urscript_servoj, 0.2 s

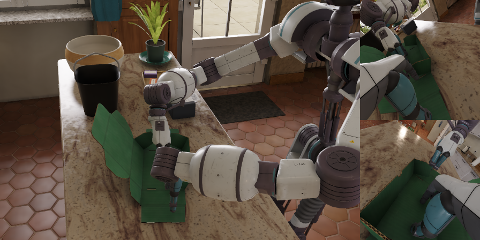R joints 54 34 -51 96 74 -71 -31, 647 -43 23, 0 0 -100, 24 97 0, 37, tips 21 18 153, 21 98 155, 9 54 93. L joints 84 44 -89 81 117 -69 -75, 674 177 46, -1 3 -100, 23 97 2, 60, tips 21 -3 153, 21 -113 154, 9 -54 93. Torso joints 568. Base. Camera 947 1042 938, -27 -79 -55, -95 30 3
servoj([0.9356, 0.5886, -0.8905, 1.6784, 1.2985, -1.2334, -0.5390]) # right
rq_move(175) # right
set_thumb([0.021, 0.018, 0.153]) # right
set_index([0.021, 0.098, 0.155]) # right
set_middle([0.009, 0.054, 0.093]) # right
servoj([1.4630, 0.7688, -1.5616, 1.4213, 2.0450, -1.1961, -1.3055]) # left
rq_move(126) # left
set_thumb([0.021, -0.003, 0.153]) # left
set_index([0.021, -0.113, 0.154]) # left
set_middle([0.009, -0.054, 0.093]) # left
set_torso([0.568])
set_base([0.000, 0.000, 0.0000])

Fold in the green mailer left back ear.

servoj([0.9236, 0.5841, -0.8983, 1.6638, 1.2848, -1.2170, -0.5492]) # right
rq_move(167) # right
set_thumb([0.023, 0.019, 0.154]) # right
set_index([0.021, 0.105, 0.155]) # right
servoj([1.4569, 0.8077, -1.5463, 1.4523, 2.0263, -1.1667, -1.3292]) # left
rq_move(125) # left
set_torso([0.567])
set_base([0.000, 0.000, 0.0002])
